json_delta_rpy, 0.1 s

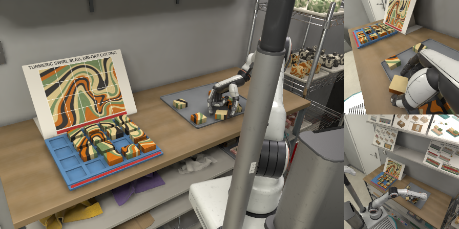R 529 -107 31, -56 30 -77, 56 82 -8, 42, tips 21 23 177, 22 111 178, 9 62 105, -14 57 94, -30 55 84. Base. Camera -507 507 724, 80 -29 -52, -32 -95 4

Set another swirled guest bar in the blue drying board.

{"arm": {"position": {"x": 0.0, "y": -0.3, "z": -0.9}, "grip": 0.28, "thumb": {"thumb_x": 0.0, "thumb_y": 2.6, "thumb_z": -0.1}, "index": {"index_x": 0.0, "index_y": -1.9, "index_z": 0.0}}}
